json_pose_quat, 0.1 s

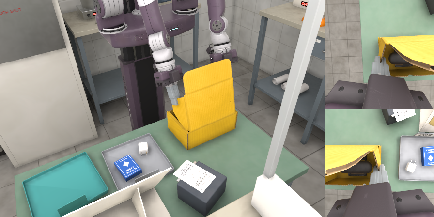R 500 -125 1009, 40 3 -92, 19 -98 5, 2. L 500 112 1008, 40 -4 -92, -21 -98 -5, 2. Base. Camera 1187 -496 1579, -72 33 -61, 46 88 -7
{"right": {"position": [0.500, -0.125, 1.009], "rotation": [0.006, 0.973, 0.100, 0.206], "gripper": 0.002}, "left": {"position": [0.500, 0.112, 1.008], "rotation": [0.003, -0.973, 0.110, -0.205], "gripper": 0.002}, "base": [0.000, 0.000, 0.000]}

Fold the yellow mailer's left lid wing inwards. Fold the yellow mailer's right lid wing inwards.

{"right": {"position": [0.496, -0.114, 1.006], "rotation": [-0.002, 0.974, -0.005, 0.227], "gripper": 0.000}, "left": {"position": [0.495, 0.100, 1.004], "rotation": [-0.003, -0.975, 0.001, -0.222], "gripper": 0.000}}
